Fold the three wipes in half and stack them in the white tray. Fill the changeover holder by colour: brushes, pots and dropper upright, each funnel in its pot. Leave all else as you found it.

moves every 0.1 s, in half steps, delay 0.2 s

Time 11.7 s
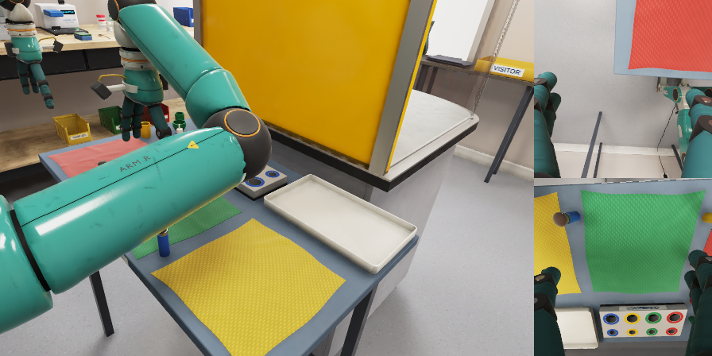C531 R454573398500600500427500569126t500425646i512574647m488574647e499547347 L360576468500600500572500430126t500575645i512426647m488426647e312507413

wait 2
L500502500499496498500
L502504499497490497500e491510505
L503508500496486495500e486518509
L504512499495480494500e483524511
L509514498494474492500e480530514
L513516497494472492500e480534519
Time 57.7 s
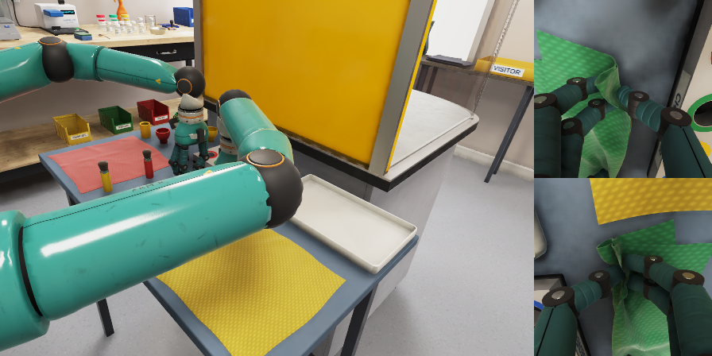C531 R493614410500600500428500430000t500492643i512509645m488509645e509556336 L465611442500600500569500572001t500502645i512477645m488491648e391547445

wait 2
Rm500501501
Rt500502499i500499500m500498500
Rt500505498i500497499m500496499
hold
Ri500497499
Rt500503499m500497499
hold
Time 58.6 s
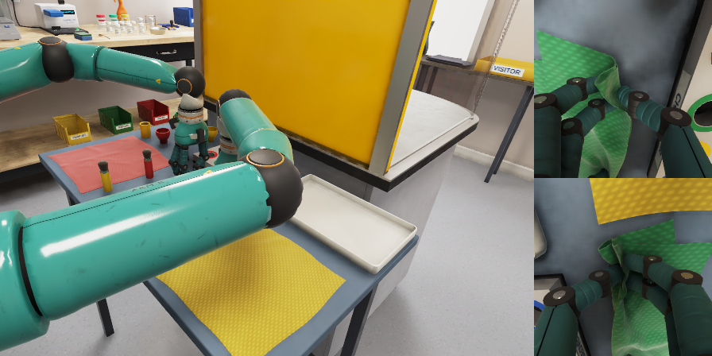C531 R493614410500600500428500430000t500492643i512509645m488508645e509555336 L465611442500600500569500572001t500502645i512477645m488491648e391547445

R501500502
Rt500503499
Ri500497499
hold
Rt500503499
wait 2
R500496500m500497499 L500498500
R500492500 L500494500
R500488500 L499490498
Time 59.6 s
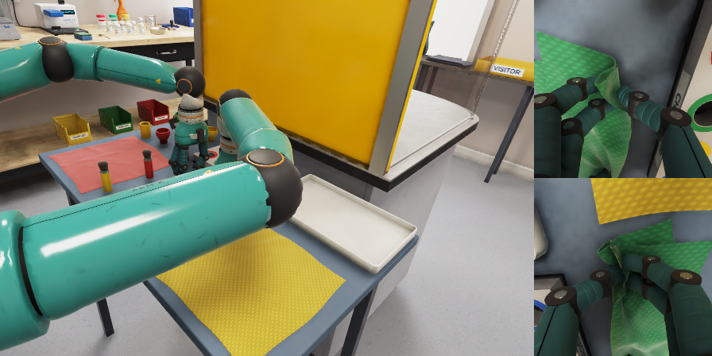C531 R493613410500600500428500430000t500493644i512508645m488508645e509555336 L465611442500600500569500572001t500502645i512477645m488491648e391547445

R500486500t500503499 L499488498
R499484498 L499488498
R499482498 L499486498
R500480500i500497500m500497499 L497484497
R500480500 L497482497
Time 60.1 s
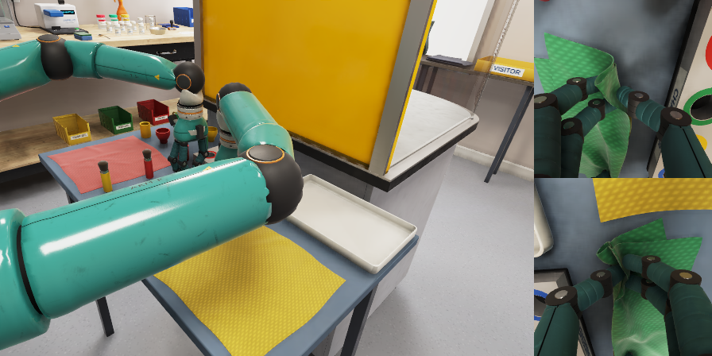C531 R493609410500600501428500430000t500493644i512507645m488507645e509553336 L464608442500600500569500572001t500502645i512477645m488491648e390546445

R499480498 L499482496
R499478498t500504499i500497499 L499482496
R499476498 L497480497
R500476500500498500500m500496499 L497478497
R500474500i500496499 L499476496
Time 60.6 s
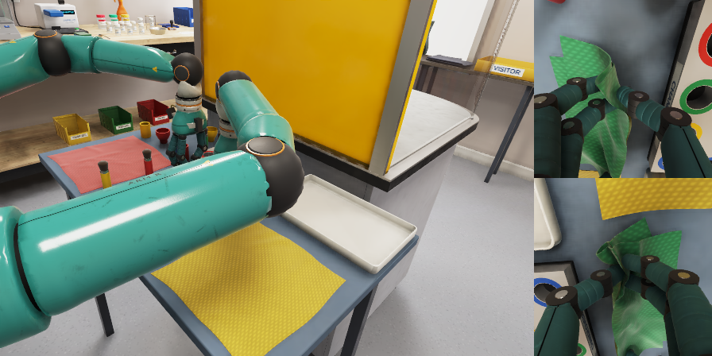C531 R493604409500600500428500430000t500493644i512507646m488507645e509551336 L464603441500600500569500572001t500502645i512477645m488491648e390544445

R500472497t500504498 L499474496
R500472497t500505498e497478503 L496474495
R499470498500498500500 L496472495
R497468497 L496468495
R497464497m500495499 L496464495
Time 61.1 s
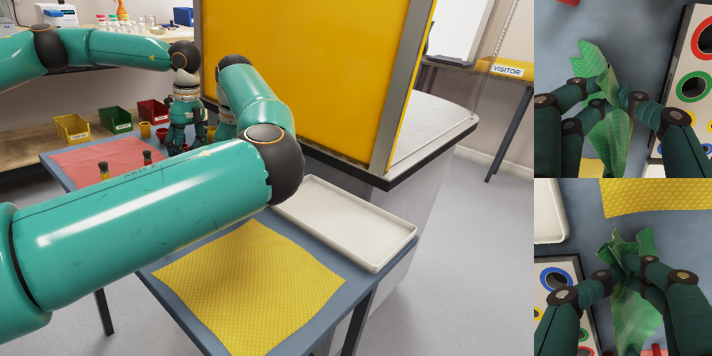C531 R493596409500600500429500429000t500493644i512507646m488507646e508546336 L463596440500600500569500572001t500502645i512477645m488491648e389540444

R499464496497498500500 L498464494
R499462496 L498464494
R499460496500498500500i500495498 L496462493
R499460496t500506498 L496460493
R499458496 L498458494e501472492
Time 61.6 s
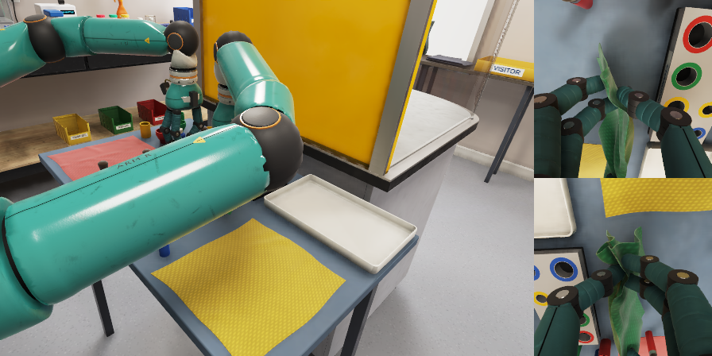C531 R492586408500600500431500428000t500493645i512507646m488506646e507542336 L462586438500600500569500572001t500502645i512477645m488491648e388536443

R499458496m500495498 L496456495
R499468496500498500500 L496468495
Rt500506497 L497488497
hold
hold
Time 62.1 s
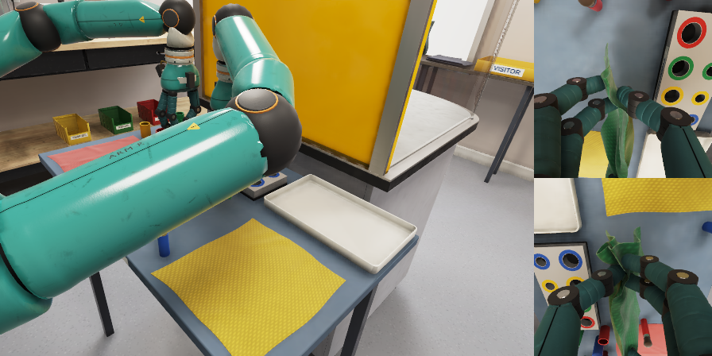C531 R492577407500600500431500427000t500493645i512507646m488507646e506537335 L461577437500600500569500573001t500502645i512477645m488491648e388531442

R500500500
hold
hold
hold
hold
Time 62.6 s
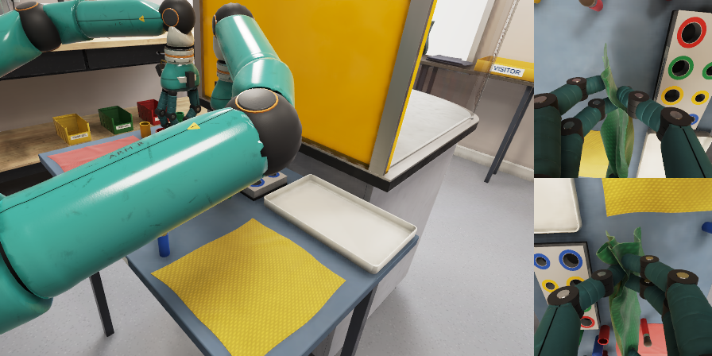C531 R492577407500600500431500427000t500493645i512507646m488507646e506537335 L461577437500600500569500572001t500502645i512477645m488491648e388531442

hold
hold
hold
hold
hold
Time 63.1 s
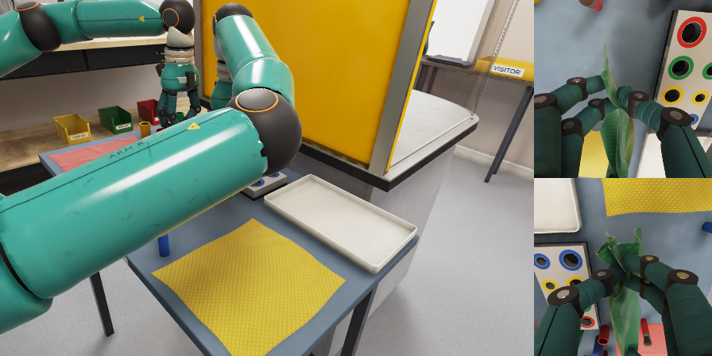C531 R492577407500600500431500427000t500493645i512507646m488507646e506537335 L461577437500600500569500572001t500502645i512477645m488491648e388531442

hold
B501498500
B502493500
B503488500
B505483500
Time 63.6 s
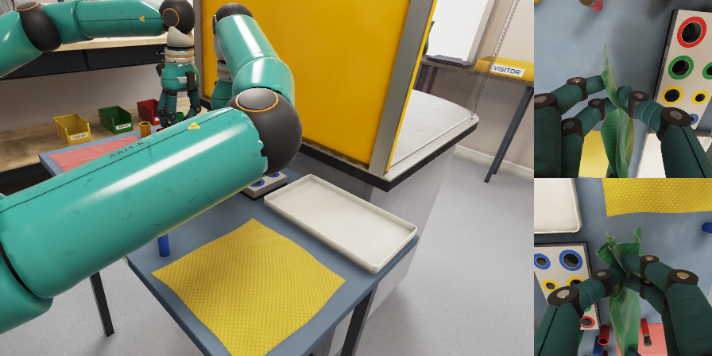C531 R492577407500600500431500427000t500493645i512507646m488507646e507537335 L461577436500600500569500572001t500502645i512477645m488491648e388531442

B507479500
B508475500
L503500500 B509472500
B509469500
B510466500
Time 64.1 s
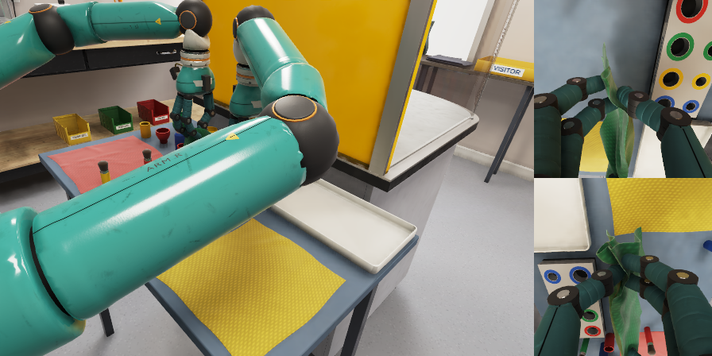C531 R504577401500600500431500427000t500493645i512507646m488507646e519537329 L473577431500600500569500572001t500502645i512477645m488491648e400531436

B511465500
B511463500
B511463500
B511464500
B511466500
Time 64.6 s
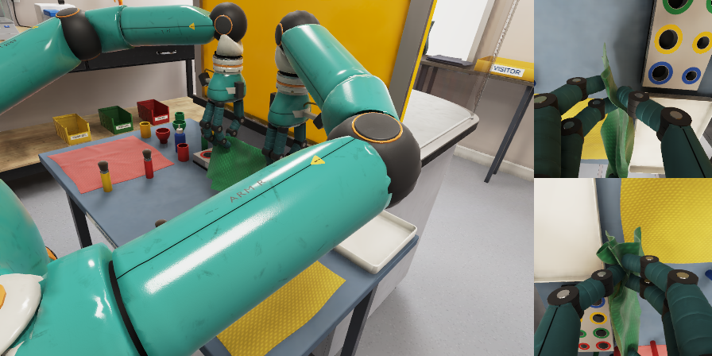C531 R523577391500600500431500427000t500493645i512507646m488507646e537537320 L492577421500600500569500572001t500502645i512477645m488491648e419531426

B510468501
B509470501
B508472500
B507476500
B506480500
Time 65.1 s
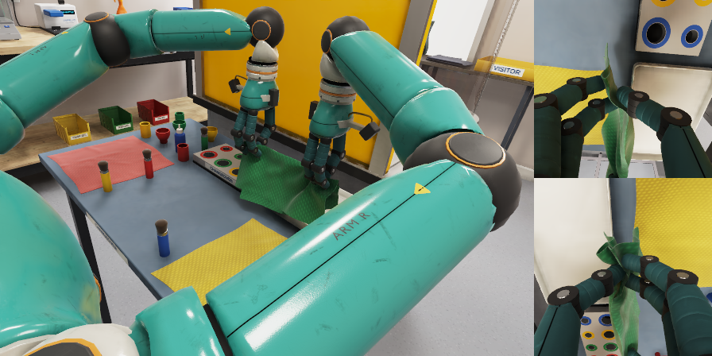C531 R539577383500600500431500427000t500493645i512507646m488507646e553537312 L508577413500600500569500573001t500502645i512477645m488491648e435531418

B505486500
B503491500
B501495500
hold
hold
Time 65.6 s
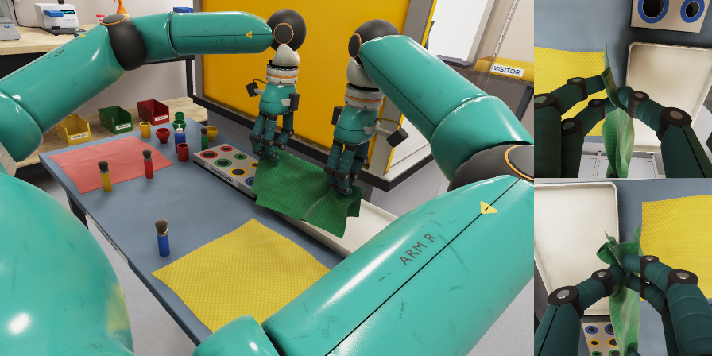C531 R546577380500600500431500427000t500493645i512507646m488507646e560537309 L515577410500600500569500573001t500502645i512477645m488491648e441531415

hold
hold
hold
hold
R516500510503500497500 L516500510503500497500
R534500519508500494500 L532500520508500494500
